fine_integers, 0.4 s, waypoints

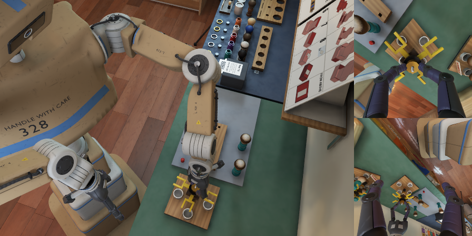R 325 1 273, 6 21 -98, -97 25 0, 126, tips 0 -74 146, 0 74 147. L 451 243 153, 0 -1 -100, 97 -25 0, 21, tips 0 19 146, 0 -19 146. Base. Camera 661 -63 1151, -39 38 -84, 66 75 2
32529,142,27257,-18135,23388,1984,12610,0,-7445,14609,0,7370,14671,45065,24292,15325,24748,19224,-80,2134,0,1852,14555,0,-1942,14556,0,0,0

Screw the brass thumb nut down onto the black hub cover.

32502,121,27274,-18133,23388,1980,12610,0,-7436,14613,0,7360,14675,45034,24301,15431,27366,15311,-18,641,0,-251,13591,0,870,13200,20,6,0
